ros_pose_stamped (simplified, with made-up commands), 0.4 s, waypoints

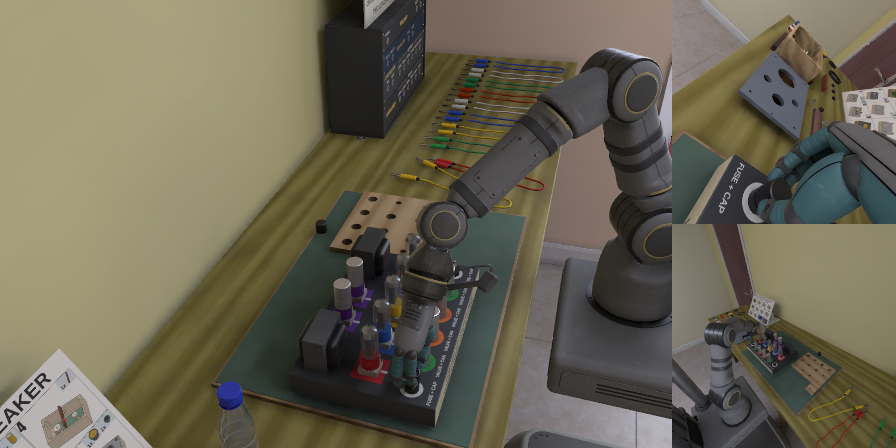R 355 351 84, -1 0 -100, 21 98 0, 15, tips 12 23 104, 18 50 105, 4 53 105. Base. Camera 194 988 781, 32 -77 -55, -94 -35 -5
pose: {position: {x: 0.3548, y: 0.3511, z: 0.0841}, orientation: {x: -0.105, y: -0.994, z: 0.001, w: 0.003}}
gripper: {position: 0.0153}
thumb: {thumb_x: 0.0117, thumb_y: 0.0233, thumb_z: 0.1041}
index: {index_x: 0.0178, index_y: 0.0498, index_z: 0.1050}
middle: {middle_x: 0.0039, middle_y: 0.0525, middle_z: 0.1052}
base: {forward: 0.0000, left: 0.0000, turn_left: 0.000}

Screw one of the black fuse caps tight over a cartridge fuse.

pose: {position: {x: 0.3567, y: 0.3516, z: 0.0834}, orientation: {x: -0.429, y: -0.903, z: -0.002, w: 0.003}}
gripper: {position: 0.0008}
thumb: {thumb_x: 0.0137, thumb_y: 0.0350, thumb_z: 0.1011}
index: {index_x: 0.0173, index_y: 0.0450, index_z: 0.1032}
middle: {middle_x: 0.0040, middle_y: 0.0476, middle_z: 0.1035}
base: {forward: 0.0000, left: 0.0003, turn_left: 0.000}
